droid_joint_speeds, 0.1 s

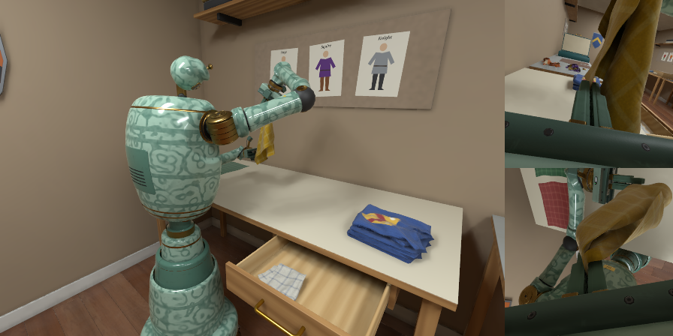R joints -62 140 100 91 164 -105 80, 452 -100 1249, -11 55 -83, 20 -80 -56, 2. L joints 39 -7 -14 67 127 -92 -55, 518 -85 1019, -6 -98 18, -100 7 1, 2. Torso joints 331. Base. Camera -519 -882 1320, 72 63 -29, 65 -76 -1

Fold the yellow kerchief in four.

[0.03, 0.02, -0.01, 0.03, -0.02, -0.11, -0.10, 0.99, -0.09, 0.14, -0.06, 0.38, -0.19, 0.12, 0.21, 1.00, 0.000, 0.000, 0.000, 0.00]
